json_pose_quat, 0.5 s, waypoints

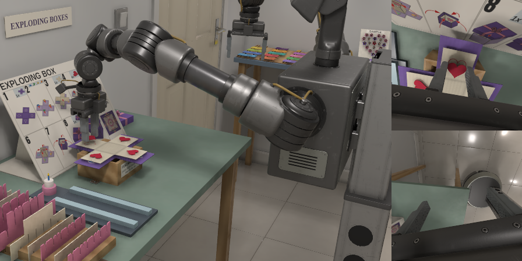R 394 -363 272, 0 0 -100, -95 -32 0, 110. L 663 204 102, 0 0 -100, 0 -100 0, 35. Base. Camera -158 1318 653, 37 -86 -36, -91 -42 5
{"right": {"position": [0.394, -0.363, 0.272], "rotation": [0.002, -0.813, 0.582, 0.000], "gripper": 0.110}, "left": {"position": [0.663, 0.204, 0.102], "rotation": [0.002, -1.000, -0.001, 0.001], "gripper": 0.035}, "base": [0.000, 0.000, 0.000]}

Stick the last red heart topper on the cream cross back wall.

{"right": {"position": [0.394, -0.362, 0.273]}, "left": {"position": [0.664, 0.204, 0.096], "rotation": [-0.002, -1.000, -0.005, 0.000], "gripper": 0.031}}
